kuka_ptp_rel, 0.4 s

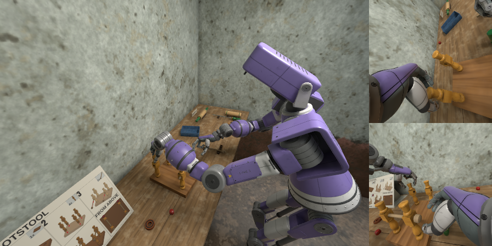R joints 44 38 -44 113 27 -36 74, 497 -13 908, 12 76 -64, 99 -6 11, 41, tips 15 19 124, 23 75 126, 6 75 125, -10 40 66. L joints 73 16 -21 66 37 -69 -47, 692 169 940, 30 23 -93, -61 79 0, 43, tips 15 -18 124, 24 -76 125, 7 -76 125, -10 -40 66. Torso joints 458. Base. Camera 191 734 1583, 41 -77 -50, -89 -45 -4

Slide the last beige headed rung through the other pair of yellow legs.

R: GRIP(41.4)
L: GRIP(32.7)
L: SET_thumb({thumb_x -0.1, thumb_y -5.2, thumb_z 0.0})
L: SET_index({index_x 0.0, index_y 5.4, index_z 0.0})
L: SET_middle({middle_x 0.0, middle_y 5.1, middle_z 0.0})
